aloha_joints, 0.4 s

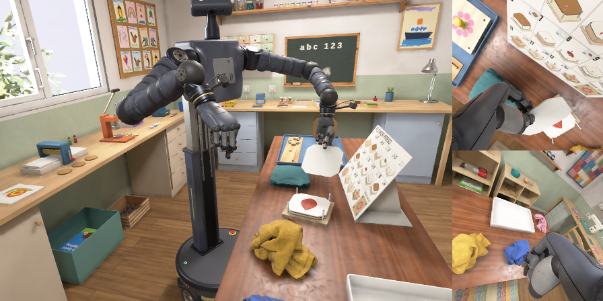R joints 39 58 -18 92 57 -78 11, 586 -445 375, 0 0 -100, 100 0 0, 0, tips 21 44 80, 17 48 125, 6 43 74, -10 40 66, -22 39 60. L joints 69 51 -91 96 82 -59 151, 538 178 211, 24 -77 -59, 16 -57 80, 0, tips 15 -40 124, 23 -52 125, 6 -52 124, -10 -43 56, -22 -41 51. Torso joints 876. Base. Camera 1082 -909 629, -69 64 -34, 69 72 -5
[1.204, 0.891, -1.590, 1.681, 1.429, -1.034, 2.637, 0.00, 0.015, -0.040, 0.124, 0.023, -0.052, 0.125, 0.006, -0.052, 0.124, -0.010, -0.043, 0.056, -0.022, -0.041, 0.051, 0.682, 1.016, -0.318, 1.604, 0.994, -1.358, 0.195, 0.00, 0.021, 0.044, 0.080, 0.017, 0.048, 0.125, 0.006, 0.043, 0.074, -0.010, 0.040, 0.066, -0.022, 0.039, 0.060, 0.876, 0.000, 0.000, 0.000]

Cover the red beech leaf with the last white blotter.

[1.074, 0.718, -1.574, 1.554, 1.361, -0.862, 2.691, 0.00, 0.016, -0.055, 0.118, 0.021, -0.044, 0.122, 0.006, -0.046, 0.121, -0.010, -0.043, 0.056, -0.021, -0.041, 0.052, 0.682, 1.017, -0.318, 1.606, 0.994, -1.359, 0.196, 0.00, 0.021, 0.044, 0.080, 0.017, 0.048, 0.125, 0.006, 0.044, 0.074, -0.010, 0.040, 0.067, -0.022, 0.039, 0.060, 0.876, 0.000, 0.000, -0.001]
